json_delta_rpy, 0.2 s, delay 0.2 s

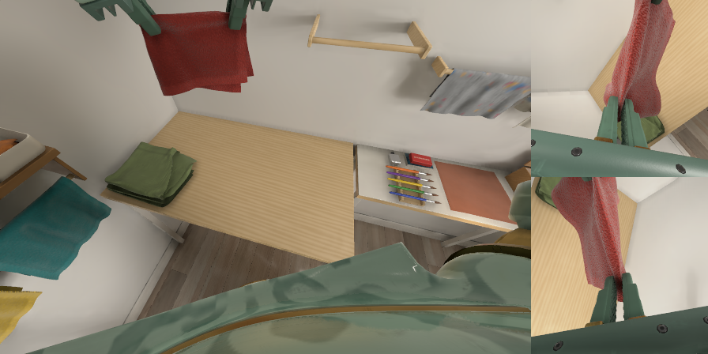R 504 -65 1372, 61 20 -77, 79 -1 62, 10. L 507 70 1372, 59 -20 -78, -80 0 -60, 7. Base. Head -14 54. Camera 109 -18 1456, 56 -14 -81, -25 -97 0

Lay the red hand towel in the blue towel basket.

{"right": {"grip": 0.05}, "left": {"grip": 0.04}, "base": {"forward": 0.0, "left": 0.7, "turn_left": 0.2}}
